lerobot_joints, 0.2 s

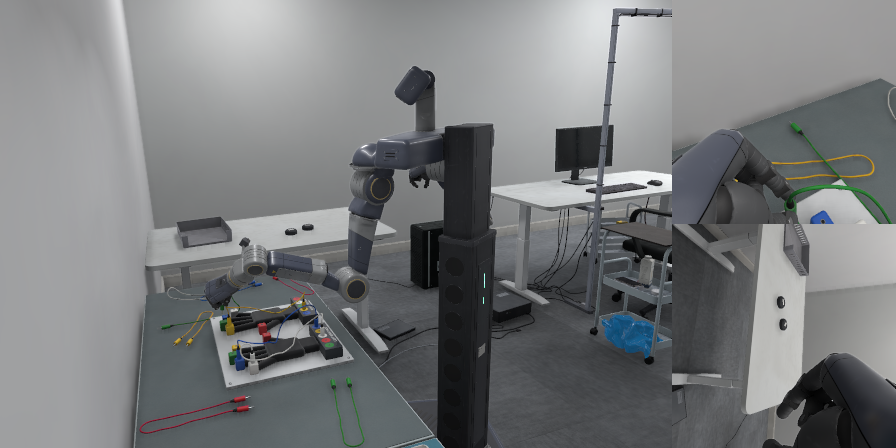R joints 98 45 -41 136 52 -102 -39, 320 -446 1075, 20 -61 -77, 95 31 0, 11, tips 15 29 124, 15 65 125, 7 43 74, -10 40 66, -21 39 60. L joints 66 19 -5 90 36 -74 2, 419 532 866, 43 -35 -83, -64 -77 0, 0, tips 10 -36 124, 16 -56 127, 7 -45 64, -10 -43 57, -21 -41 52. Torso joints 581. Base. Camera -766 1322 1451, 64 -72 -25, -75 -66 -4
{"right_j1.pos": 98.1, "right_j2.pos": 45.0, "right_j3.pos": -41.4, "right_j4.pos": 136.3, "right_j5.pos": 52.1, "right_j6.pos": -102.3, "right_j7.pos": -39.5, "right_grip.pos": 11, "right_thumb_x.pos": 15.5, "right_thumb_y.pos": 28.6, "right_thumb_z.pos": 124.1, "right_index_x.pos": 15.2, "right_index_y.pos": 65.3, "right_index_z.pos": 125.2, "right_middle_x.pos": 6.6, "right_middle_y.pos": 43.0, "right_middle_z.pos": 73.7, "right_ring_x.pos": -9.8, "right_ring_y.pos": 40.0, "right_ring_z.pos": 65.9, "right_little_x.pos": -20.9, "right_little_y.pos": 39.5, "right_little_z.pos": 59.6, "left_j1.pos": 65.6, "left_j2.pos": 19.3, "left_j3.pos": -4.6, "left_j4.pos": 90.0, "left_j5.pos": 36.0, "left_j6.pos": -74.5, "left_j7.pos": 2.3, "left_grip.pos": 0, "left_thumb_x.pos": 9.8, "left_thumb_y.pos": -35.8, "left_thumb_z.pos": 124.5, "left_index_x.pos": 16.4, "left_index_y.pos": -56.5, "left_index_z.pos": 126.9, "left_middle_x.pos": 6.6, "left_middle_y.pos": -44.8, "left_middle_z.pos": 63.8, "left_ring_x.pos": -10.1, "left_ring_y.pos": -42.7, "left_ring_z.pos": 56.8, "left_little_x.pos": -21.4, "left_little_y.pos": -41.2, "left_little_z.pos": 51.8, "t1.pos": 580.9, "forward.pos": 0.0, "left.pos": 0.0, "turn_left.pos": 0.0}

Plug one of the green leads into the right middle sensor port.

{"right_j1.pos": 98.1, "right_j2.pos": 45.0, "right_j3.pos": -41.4, "right_j4.pos": 136.2, "right_j5.pos": 52.0, "right_j6.pos": -102.3, "right_j7.pos": -39.5, "right_grip.pos": 11, "right_thumb_x.pos": 15.4, "right_thumb_y.pos": 28.7, "right_thumb_z.pos": 124.1, "right_index_x.pos": 15.1, "right_index_y.pos": 65.0, "right_index_z.pos": 125.2, "right_middle_x.pos": 6.5, "right_middle_y.pos": 43.0, "right_middle_z.pos": 73.3, "right_ring_x.pos": -9.8, "right_ring_y.pos": 39.9, "right_ring_z.pos": 65.4, "right_little_x.pos": -20.6, "right_little_y.pos": 39.5, "right_little_z.pos": 59.7, "left_j1.pos": 65.5, "left_j2.pos": 18.2, "left_j3.pos": -4.3, "left_j4.pos": 88.0, "left_j5.pos": 36.6, "left_j6.pos": -72.3, "left_j7.pos": 0.4, "left_grip.pos": 0, "left_thumb_x.pos": 15.8, "left_thumb_y.pos": -46.8, "left_thumb_z.pos": 122.5, "left_index_x.pos": 18.4, "left_index_y.pos": -44.5, "left_index_z.pos": 122.9, "left_middle_x.pos": 6.6, "left_middle_y.pos": -44.8, "left_middle_z.pos": 63.9, "left_ring_x.pos": -10.7, "left_ring_y.pos": -42.2, "left_ring_z.pos": 56.4, "left_little_x.pos": -21.0, "left_little_y.pos": -41.2, "left_little_z.pos": 52.0, "t1.pos": 580.9, "forward.pos": 0.0, "left.pos": 0.1, "turn_left.pos": 0.0}
